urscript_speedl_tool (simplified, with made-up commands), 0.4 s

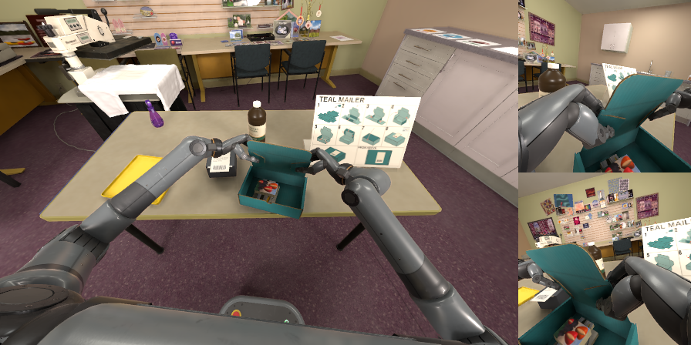R 138 434 415, -78 59 22, 7 -26 96, 3, tips 16 32 123, 24 51 124, 6 52 123, -13 51 119. L -4 429 456, 77 60 -20, -44 27 -86, 2, tips 17 -31 123, 24 -49 124, 6 -49 123, -13 -53 120. Base. Head 6 49. Camera 1310, 0 75 66, 100 0 0

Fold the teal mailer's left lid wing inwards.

right: speedl(in_tool([-0.005, -0.052, 0.017, 0.08, -0.14, -0.63]), a=5)
right: rq_move(255)
right: set_thumb([-0.003, 0.000, 0.000])
right: set_index([0.000, 0.000, 0.000])
right: set_middle([0.000, 0.000, 0.000])
right: set_ring([0.001, 0.005, 0.004])
left: speedl(in_tool([-0.004, 0.052, 0.016, -0.10, -0.16, 0.62]), a=5)
left: rq_move(255)
left: set_thumb([-0.001, -0.003, -0.001])
left: set_index([0.000, 0.000, 0.000])
left: set_middle([0.000, -0.002, 0.003])
left: set_ring([0.000, 0.005, -0.003])
set_base([0.000, 0.000, 0.000])
set_head([0.00, 0.00])
